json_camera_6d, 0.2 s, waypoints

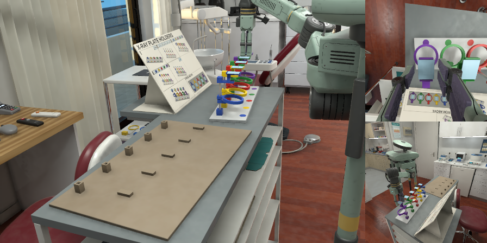R 272 -300 1500, 4 93 38, -31 37 -88, 46. Base. Camera 468, -7 -93 -37
{"arm": {"position": [0.272, -0.300, 1.500], "rotation": [0.952, 0.082, -0.296, -0.305, 0.368, -0.878], "gripper": 0.046}, "base": [0.000, 0.000, 0.000]}

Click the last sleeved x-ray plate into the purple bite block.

{"arm": {"position": [0.272, -0.305, 1.497], "rotation": [0.951, 0.082, -0.297, -0.306, 0.369, -0.878], "gripper": 0.046}, "base": [0.000, 0.000, 0.000]}
